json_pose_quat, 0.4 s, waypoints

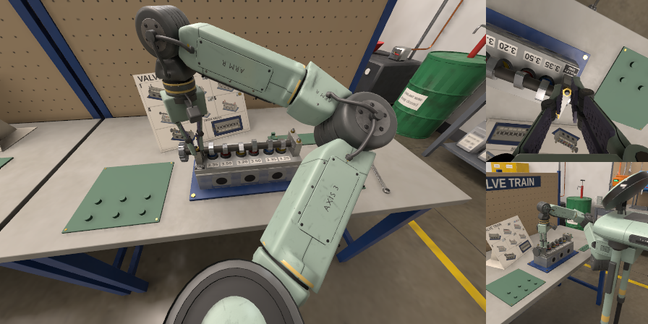R 604 78 175, 0 0 -100, -39 92 0, 12. Base. Head -7 45. Camera 237 -10 459, 70 -9 -70, -12 -99 0
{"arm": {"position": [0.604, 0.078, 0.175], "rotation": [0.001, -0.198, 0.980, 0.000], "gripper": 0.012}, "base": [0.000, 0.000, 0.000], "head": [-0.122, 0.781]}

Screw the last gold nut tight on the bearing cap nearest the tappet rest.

{"arm": {"position": [0.604, 0.080, 0.176], "rotation": [0.001, 0.287, 0.958, 0.000], "gripper": 0.010}, "head": [-0.121, 0.781]}
